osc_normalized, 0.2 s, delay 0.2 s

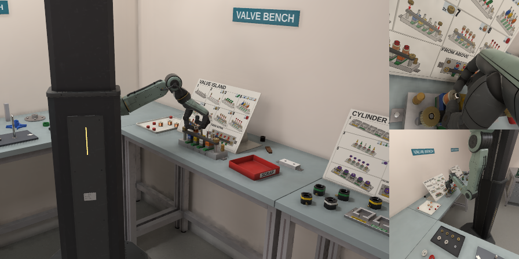R 97 -484 80, 0 3 -100, -1 -100 -3, 9, tips 23 36 129, 24 74 130, 8 54 75, -13 51 68. Base. Camera -1638 -74 666, 93 -21 -31, -22 -98 3

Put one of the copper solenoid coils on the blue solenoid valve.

[0.000, 0.000, -0.007, 0.000, 0.000, 0.000, 0.89, -0.007, -0.023, 0.008, -0.003, 0.023, 0.012, 0.000, 0.000, 0.000, 0.000, 0.000, 0.000, 0.000, 0.000, 0.000]
